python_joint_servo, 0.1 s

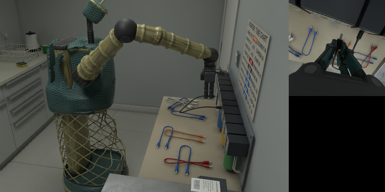R joints 139 28 29 87 -45 -66 28, 838 -279 1079, 6 -1 -100, -3 -100 1, 12. Torso joints 584. Base. Camera 689 -1680 1688, -14 90 -41, 99 16 0
arm.servo_j([2.421, 0.495, 0.512, 1.520, -0.789, -1.144, 0.496])
arm.gripper.move(0.012)
torso.move(0.584)
base.move(0.000, 0.000, 0.000)

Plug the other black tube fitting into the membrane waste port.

arm.servo_j([2.380, 0.493, 0.512, 1.510, -0.809, -1.109, 0.497])
arm.gripper.move(0.000)
torso.move(0.586)
